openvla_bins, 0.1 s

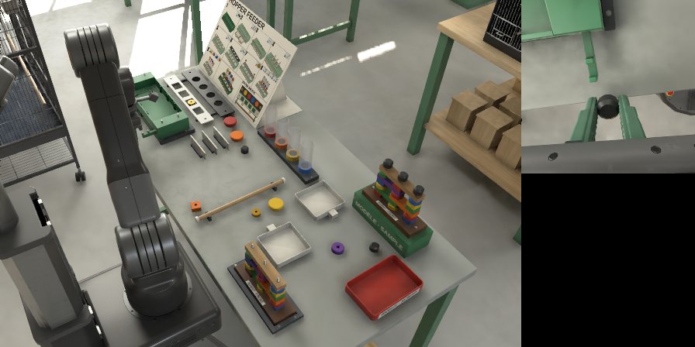R -400 -105 1638, -1 70 71, 49 62 -61, 24. Base. Camera 1143, 1 -70 -71

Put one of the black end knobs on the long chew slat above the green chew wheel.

136 132 117 128 114 114 0 128 128 128
